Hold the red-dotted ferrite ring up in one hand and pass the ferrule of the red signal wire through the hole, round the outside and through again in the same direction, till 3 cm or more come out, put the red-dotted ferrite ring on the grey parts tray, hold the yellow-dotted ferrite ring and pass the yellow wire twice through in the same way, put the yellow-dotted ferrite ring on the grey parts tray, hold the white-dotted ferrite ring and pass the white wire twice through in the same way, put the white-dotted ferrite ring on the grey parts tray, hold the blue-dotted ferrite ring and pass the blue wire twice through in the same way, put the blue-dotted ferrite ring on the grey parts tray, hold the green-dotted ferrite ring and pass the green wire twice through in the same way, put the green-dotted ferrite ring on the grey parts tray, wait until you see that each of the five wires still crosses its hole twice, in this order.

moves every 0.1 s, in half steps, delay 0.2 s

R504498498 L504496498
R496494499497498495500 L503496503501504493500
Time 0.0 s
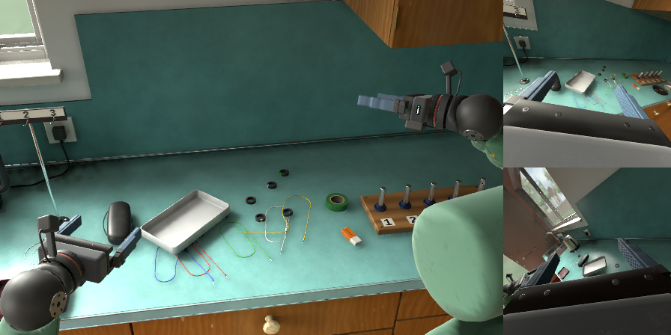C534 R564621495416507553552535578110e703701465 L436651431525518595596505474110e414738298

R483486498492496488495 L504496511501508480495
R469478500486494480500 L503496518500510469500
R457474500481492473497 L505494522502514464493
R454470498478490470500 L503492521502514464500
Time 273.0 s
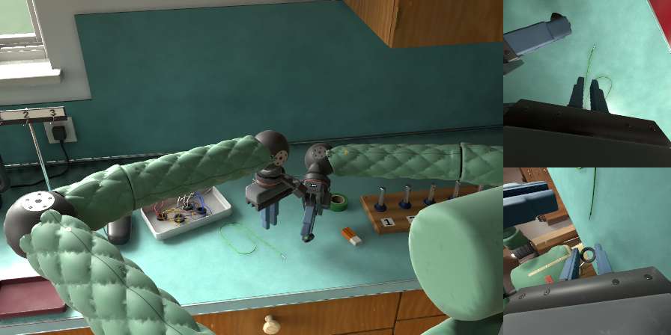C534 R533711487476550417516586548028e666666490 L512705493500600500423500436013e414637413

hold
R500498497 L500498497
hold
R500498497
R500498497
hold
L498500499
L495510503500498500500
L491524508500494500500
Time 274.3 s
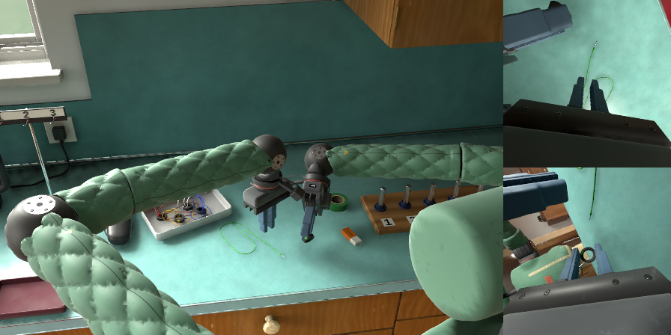C534 R533711486476550417516586548028e665666490 L510710494500600499425500434013e414640413

L496532502e508522512
L500526500e508516512
L503514497
hold
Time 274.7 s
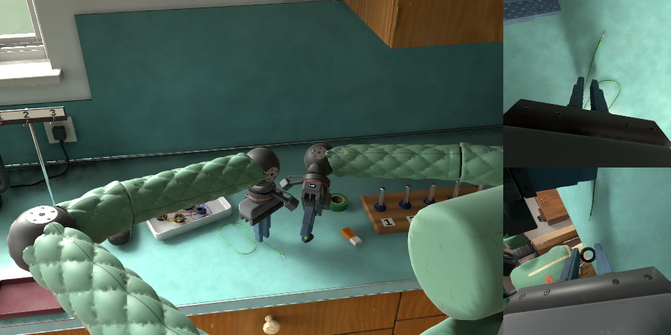C534 R533711486476550417516586548028e665665490 L507720497501600499429500430013e413645413

L501502498
L500502500500500500487
hold
hold
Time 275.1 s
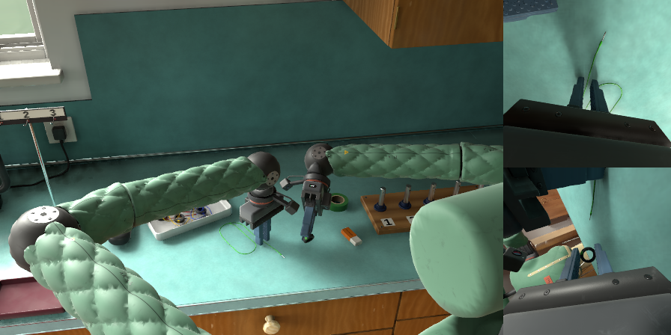C534 R533711486476550417516586548028e665665490 L507722496501600500429500430013e414645414

hold
L501502498
hold
L501498498
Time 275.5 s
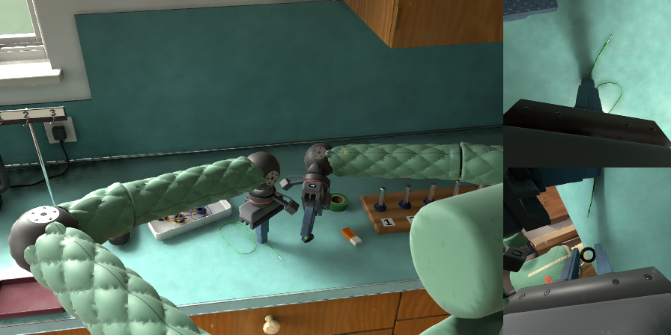C534 R533711486476550417516586548028e665665490 L507722497500600500429500430000e414645414

L503486500505498497500
L503472503511494493500
L503458503518490489500
L507454504523488485500
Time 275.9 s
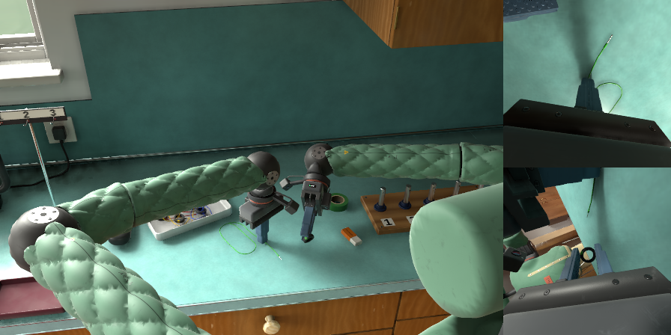C534 R533711487476550417516586548028e665665490 L507721497501600501429501429000e413645413

L509460508527486484500
L512470510530484484500e478508470
L511476512530484484500e478514473
L511476512530484484500e481522473
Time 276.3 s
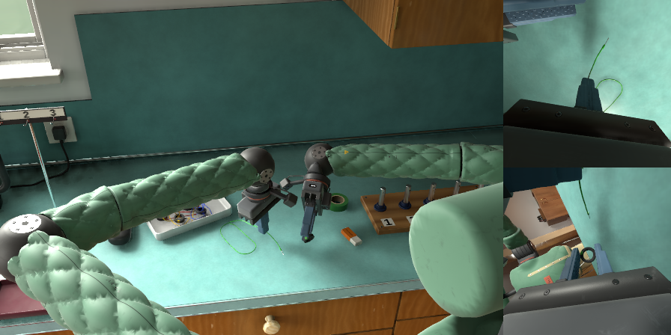C534 R533711486476551417516586548028e665665490 L509713498510598516436518425000e408645407

L511474512530484481500e480524475
R503502497500498500500 L511480509530484481500
R502492504500490500500 L509470511528486482500
R503502508500482500500 L509482505525488487500
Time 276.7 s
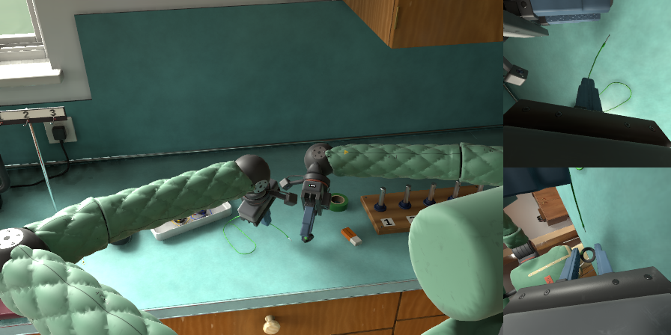C534 R533712486476550417516586548028e665666490 L511709501518591537449541425000e403648400

R502496513500476500500 L506484505519490490500
R504496514500476500500 L505488504512494492500
R503496505500484500500 L503492503507498495500
hold
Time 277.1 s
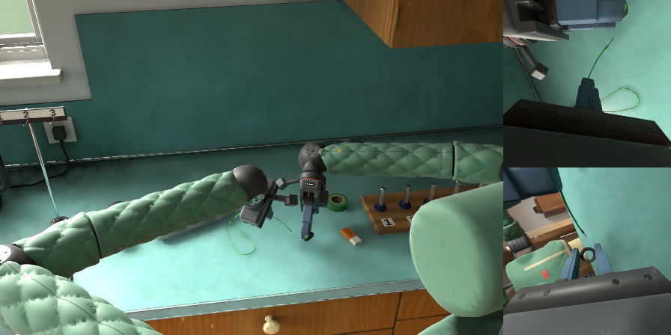C534 R533711488484550415510586549028e660665491 L512705503523581554460558429000e400651395

hold
R504498498 L505496497
hold
hold
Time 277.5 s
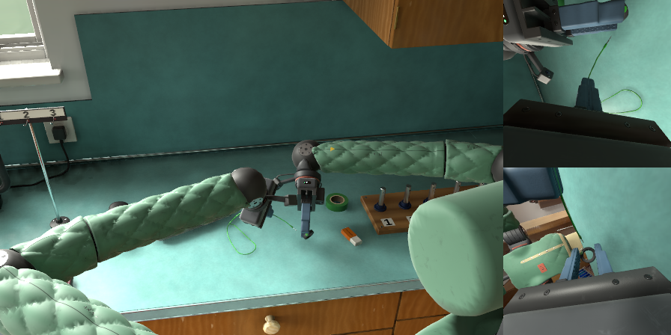C534 R533711489491550414507586550028e657665492 L512704503524579557462561431000e399652394

hold
R503498500 L504498498
L504498498
hold
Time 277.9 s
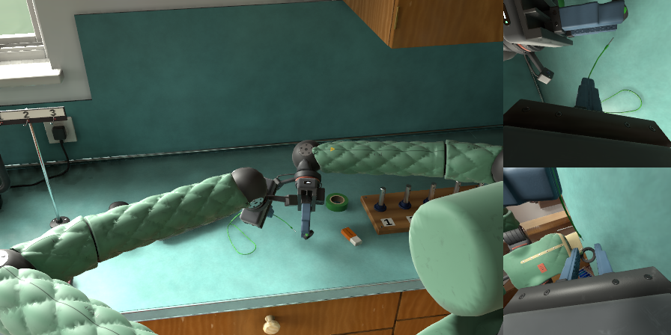C534 R533711489491550414507586550028e657665492 L512704503524579557462561431000e400652394

hold
R489496498
R474498499
R467496501
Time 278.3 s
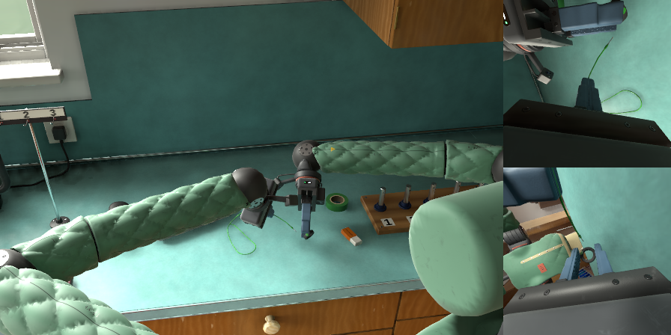C534 R534711489490550414507586550028e657665492 L512704503524579557462561431000e400653395

R468492507
R471486512
R474484518502500501500
R475482520505504510500
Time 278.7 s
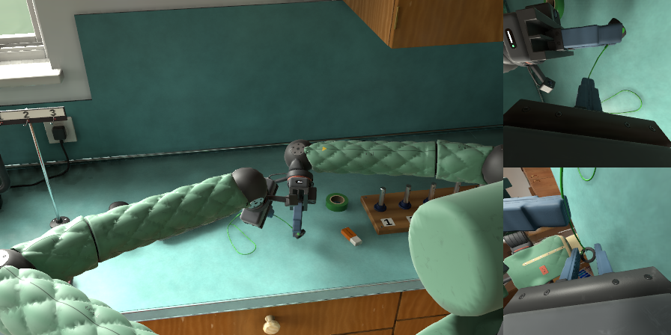C534 R527711490491550414507587550028e651665493 L512704503524579556462561431000e400653395

R474480525510508519500
R475478526513510527500
R475478523515510531500
R477480520515510531500 L504498498
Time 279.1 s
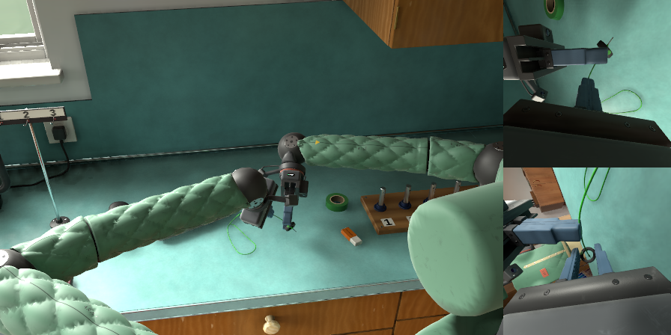C534 R521708495485552416503585552028e647665494 L512704503524579556462561431000e400653395

R480484517513510527500e507510498 L504498498500498500510
R488488511508506518500
hold
R501496498
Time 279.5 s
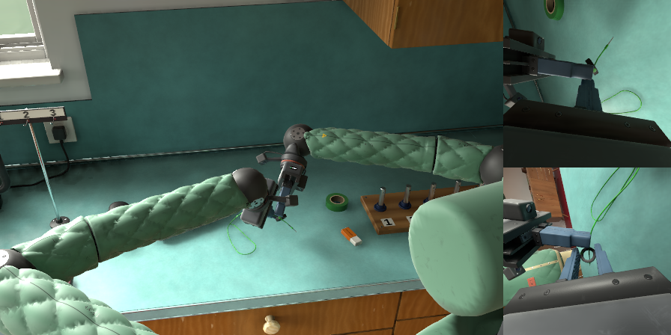C534 R516704500469556423490578561028e651666493 L512704503524579557463561430000e400653395

L501496498
L498486493
L495476485
L491462474
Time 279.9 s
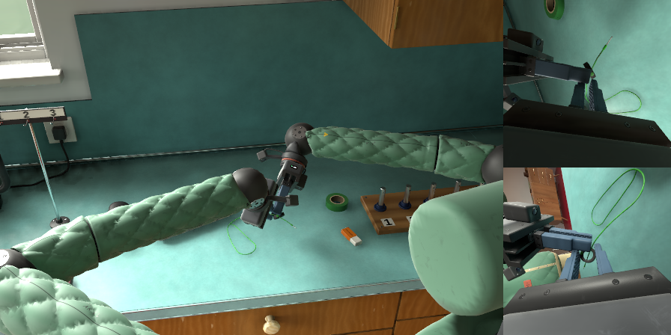C534 R515704500466556424488577562028e651666493 L512704503524579557463561430010e400653395

L492456467503502500506
R503498497495498490500 L508458460511504499500
R503500497491494479500 L531470455518506500512e493502486
R501502498488490471500 L546482455524508500500
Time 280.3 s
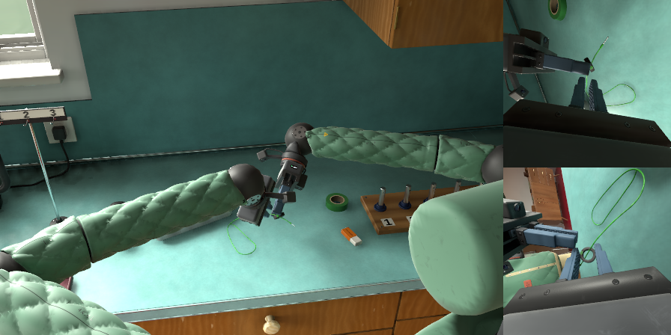C534 R515704500466556424488577562028e651666493 L510698499524578557463562431011e397650390

R501500498486488470500 L551490462525508498503
R503500497485490469500 L546498468523508498500
R503498497487492473500 L532498478516506500500
R504498498493494484500 L519496487
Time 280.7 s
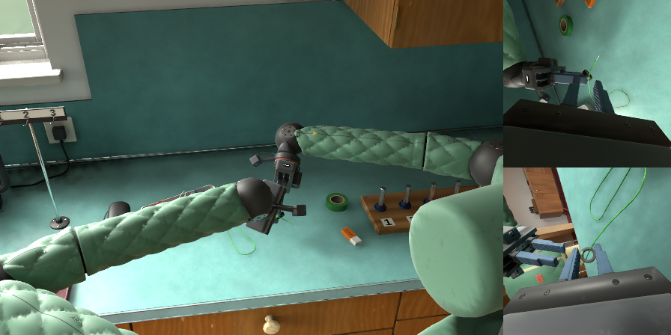C534 R515704500480554418499583555028e642663494 L518694490528569567460572443026e395652387

L510496495503500500500
R504496498
hold
L501496498
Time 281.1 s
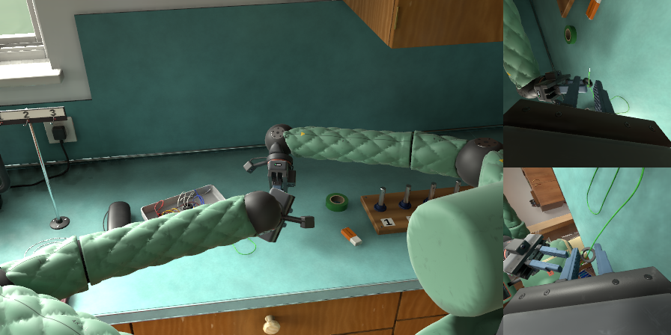C534 R516705500491551414508586550028e636662494 L521694487529564571459576449026e396655387

hold
L501496498
R503496497 L501496498
hold
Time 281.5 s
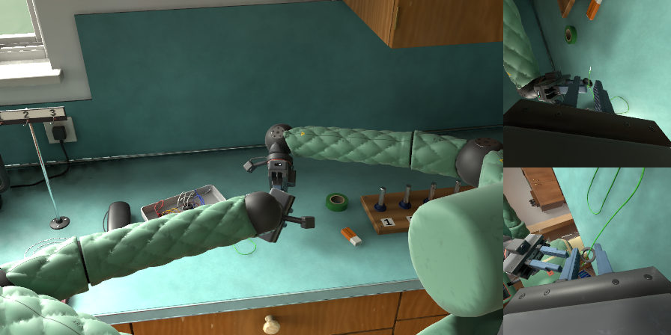C534 R516705500491551414507586550028e636662494 L521694487530564571459576449026e396655387

hold
R501498498
hold
hold
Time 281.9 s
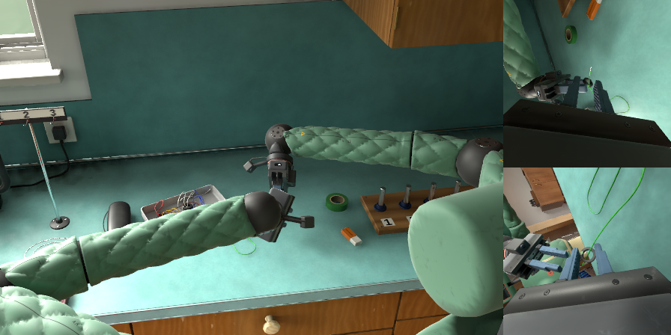C534 R516704500491551414507586550028e636662494 L521694487530564571459576449026e395655387

hold
hold
hold
hold
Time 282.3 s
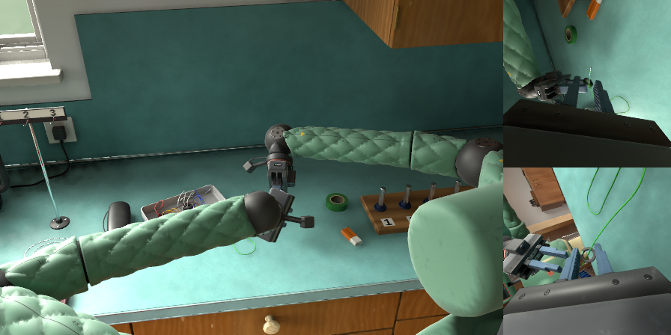C534 R515705500491551414507586550028e636662494 L521694487530564571459576449026e395655387

hold
hold
L503504503495506493500
L505510507489514485500
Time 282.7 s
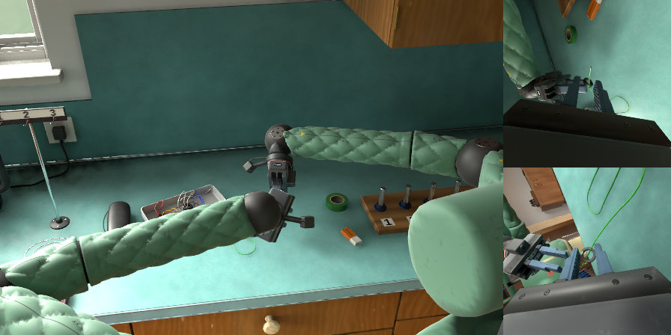C534 R516705500491551414507586550028e636662494 L521694487530564571459576449026e395655387

L503512508486518480500
L503512508484520479497e493494489
Re483506498 L505514510484520479497
L510516513484520479500e502506504
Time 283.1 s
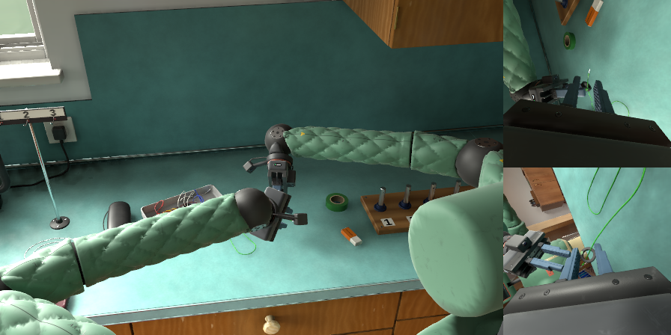C534 R515705500491551414507586550028e636662494 L522696489540565564462576447026e394656384

L520518517489516482500e508518518
L526532519492510488500e517526533
L527524521495506493500
L523520517
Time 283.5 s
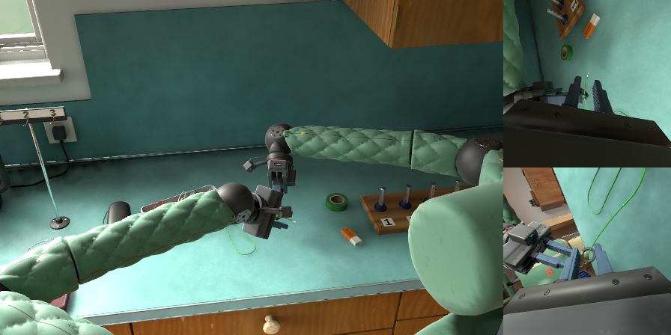C534 R516705500491551415507586550028e636662494 L523700491557564551465575444023e394656384

L515508507
L508502499
hold
L503496497502500501477
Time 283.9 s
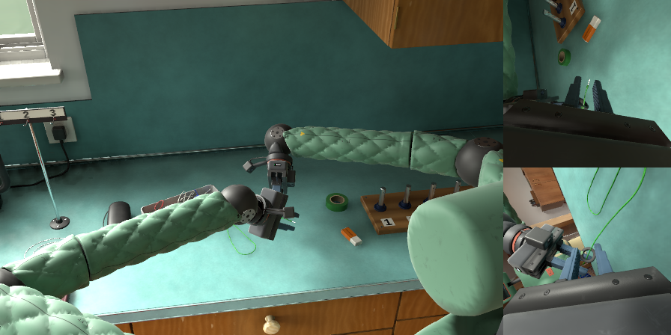C534 R515705500491551414507586550028e636662494 L527705495561563548466575443023e397658389

hold
L503498500
hold
hold
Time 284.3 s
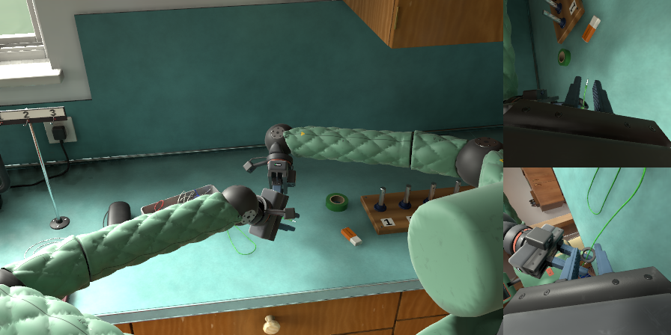C534 R516705500491551415507586550028e636662494 L527705495560563549466576444023e397658389

hold
R501494498499500502500
R496488502499500504500 L503498500508496509500
R489478507498498509500 L500498503514494520500
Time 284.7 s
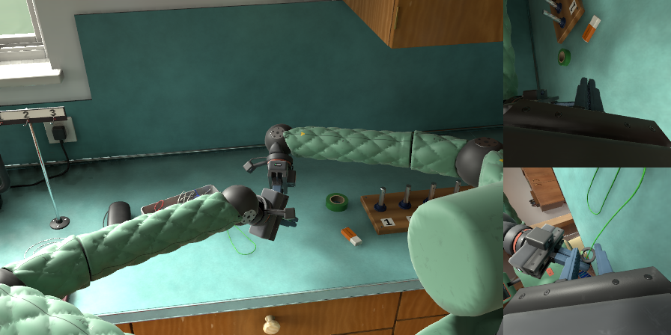C534 R516705500491551414507586550028e636662494 L527705495560563549466575444002e397658389

R481466510497496516500 L502498504519492527500
R475458513496496520500 L500496506519490530500
R471454515496496523500 L500496506521490531500
R471454515496496523500 L500496506522492530500e519504530
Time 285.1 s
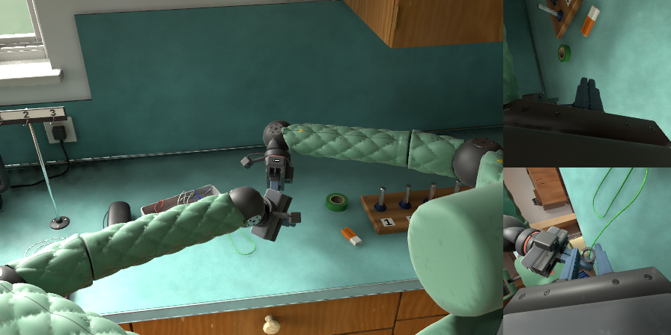C534 R513701501489549414502587549028e634663494 L527705496552565556459576449002e397658391

R471454515498496524500 L499496504522490530500
R473454513497496521500 L499496504522490530500
R478462510497496519500 L499496504522490532500e523508535
R484470507497496513500 L500494506522490532500
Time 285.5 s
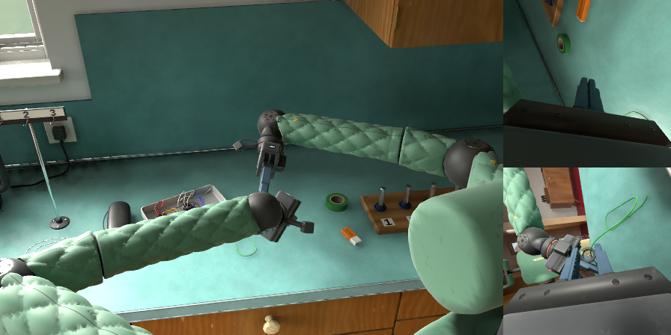C534 R507692505484545412486587547028e629663494 L526705497534565568447573457002e400658395

R493482505498498509500 L502492504522490530500
R500492500500500503500 L499494504522490530500e521502534
Re483504498 L499494504521492528500
L503492503518492526518
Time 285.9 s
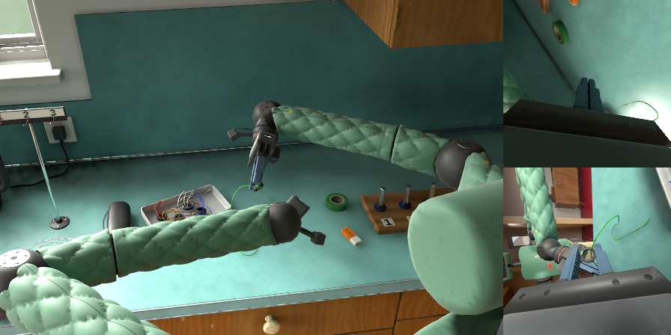C534 R503686507482541411476586545028e624663494 L526704499515558580434566464002e404659402

R501494498 L502490501511494515500
hold
hold
L501496496
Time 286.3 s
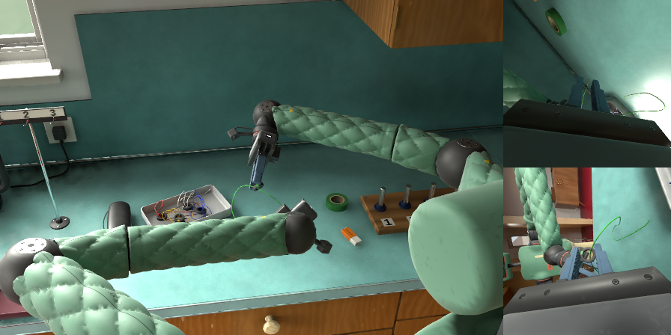C534 R503686507481542411476586545028e624663494 L525703500502549587426559468020e408658407

L499488486501502498500
L494476474503504497505
L479458463505508491500
L462444462509510484500
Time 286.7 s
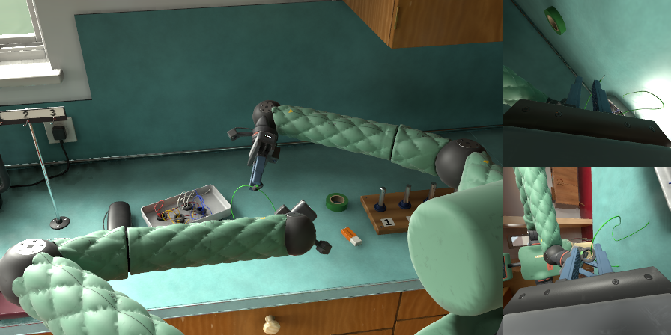C534 R502686507481542411476586545028e624663494 L525702499503549587426559469020e407658406

L444440476511514478500e438496391
L436444492511516478500e442496387
L446454501508514481500e456496410
Re480508499 L465470501506510487500e474502438
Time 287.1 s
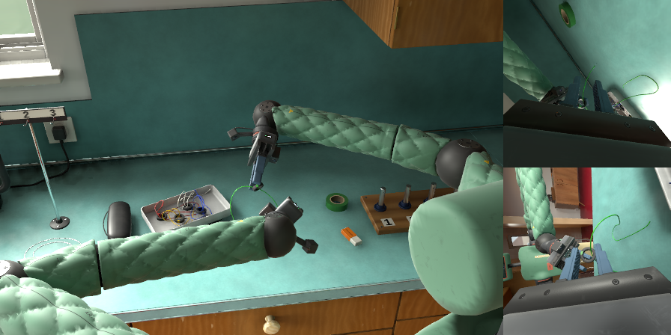C534 R502686507481542411476586545028e624663494 L517693492513544589431568477025e397657390

L485482503504506493500e488506468
R504492501e481498497 Le497502492
hold
L503502497
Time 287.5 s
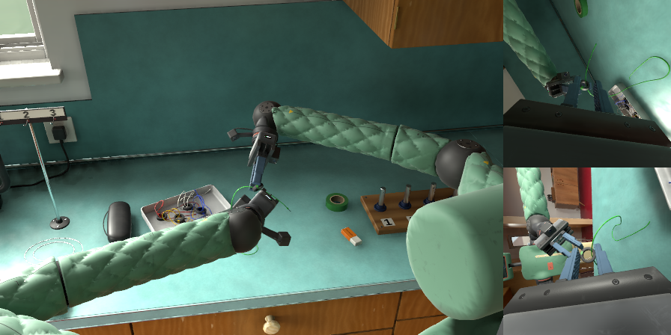C534 R502686507481542411476586545028e625662494 L508686493524538589437576485025e390656375

R501490498
hold
R503496497
R503494497 L504498498
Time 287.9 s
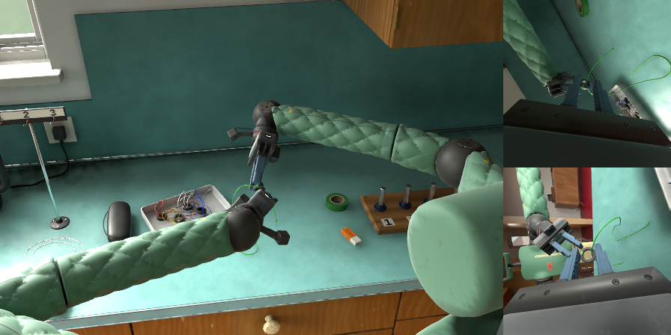C534 R503686507482542411476586545028e624662494 L508686493524537589437576486025e390656375

hold
L504498498
hold
hold
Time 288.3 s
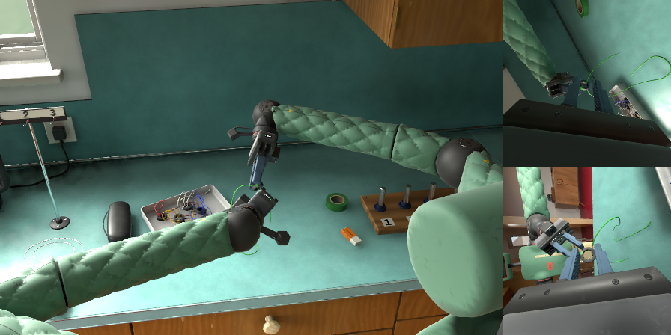C534 R502686507481542411476586545028e625662494 L508686493525537589437576486025e390656375

hold
hold
hold
R504496498
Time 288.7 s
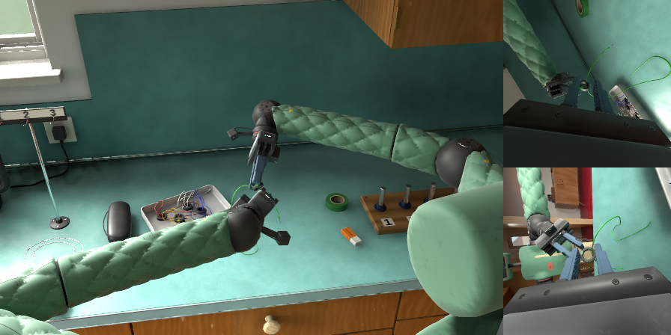C534 R502686507481542411476586545028e625662494 L508686493525537589437576486025e390656375

hold
hold
hold
hold
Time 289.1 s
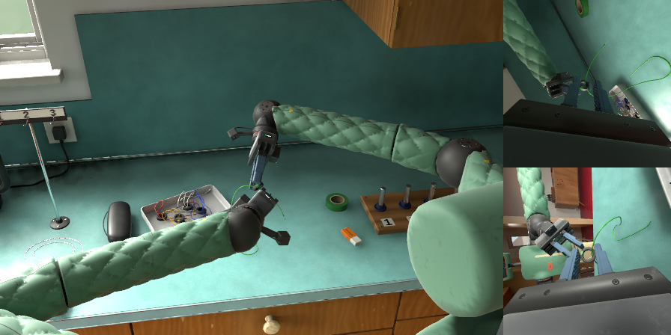C534 R503686507481542411476586545028e625662494 L508686493524537589437576486025e390656375

hold
hold
hold
hold
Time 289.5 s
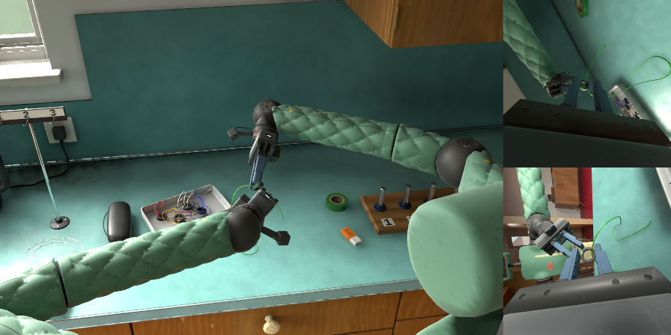C534 R503686507481542411476586545028e625662494 L508686493524537589437576486025e390656375

hold
hold
hold
hold
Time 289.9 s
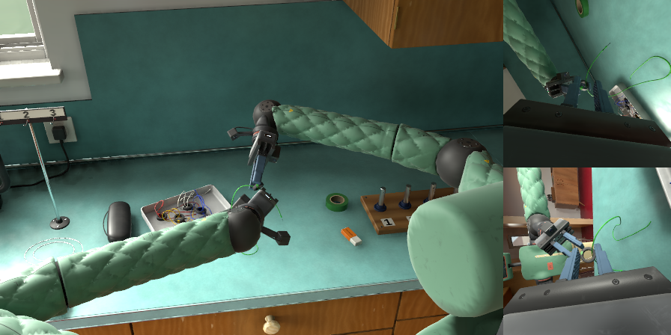C534 R503686507481542411476586545028e625662494 L508686493524537589437576486025e390656375

L505502507508492507500
L507508516515486513500
L510512522521482518500e527538555
L509512523523482520500e527534555
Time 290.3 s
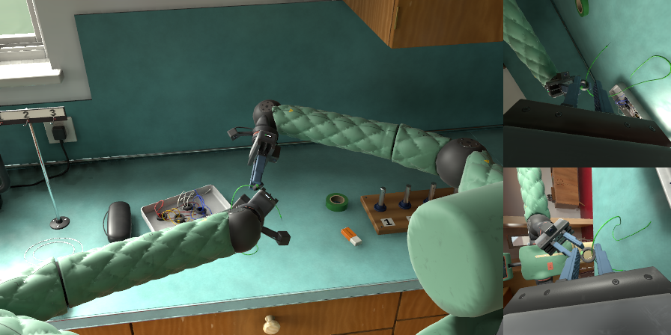C534 R503686507481542411476586545028e625662494 L508687494522536591436575486025e391657376

L510510525524480521500
L509512526523480520500
L508508533520482517500
L506510539515488513500
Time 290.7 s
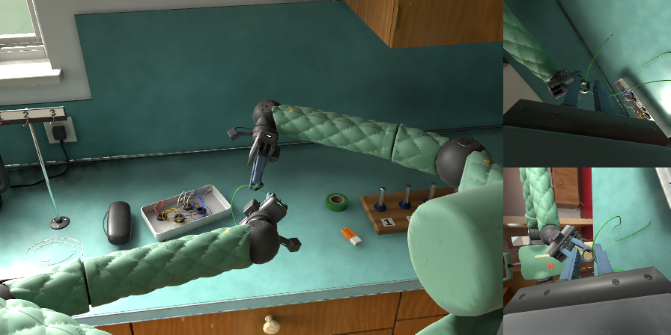C534 R503686507482542411476586545028e625663494 L510690499507524597428568488025e396664387

L503508542509492508500e523512538
L501504535e515500526
L502498520e510504513
hold
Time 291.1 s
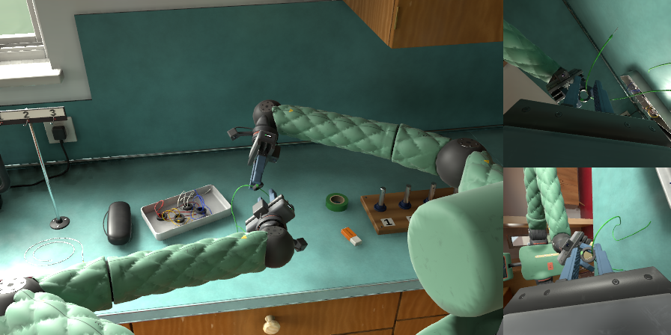C534 R503686507481542411476586545028e625662494 L511692507496513599423563488025e402669396

hold
R503498497 L503496497500500500475
hold
hold
